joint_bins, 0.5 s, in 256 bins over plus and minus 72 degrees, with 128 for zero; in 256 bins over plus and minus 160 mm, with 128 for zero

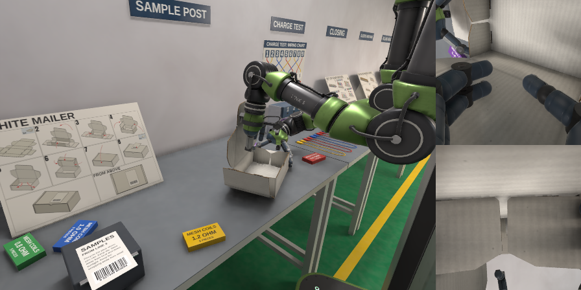R joints 21 -9 80 74 -64 146, 414 -131 33, -3 85 -53, -100 -6 -4, 126, tips 0 -87 138, 12 76 146, -12 77 145. L joints -20 -3 113 -7 -105 -71, 438 28 153, 10 -57 -81, 5 82 -57, 30, tips 0 23 144, 12 -24 145, -12 -24 146. Torso joints 750. Base. Camera 223 739 432, 41 -83 -37, -89 -45 0

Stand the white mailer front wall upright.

128 128 128 128 128 128 255 128 128 128 128 126 128 128 129 127 171 125 131 144 129 90 88 128 128 128 128 128 128 128 128 128 128 128 128 128
